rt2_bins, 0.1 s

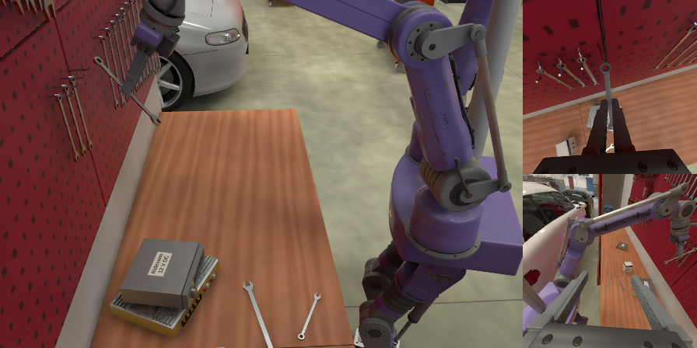R 292 -17 625, -18 88 -44, 98 20 1, 80. L 614 365 493, 52 5 -85, 10 -99 0, 8. Camera 183 1024 833, 21 -78 -58, -97 -26 0

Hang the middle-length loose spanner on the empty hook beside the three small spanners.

0 128 128 128 128 128 128 0 130 129 126 128 128 128 254
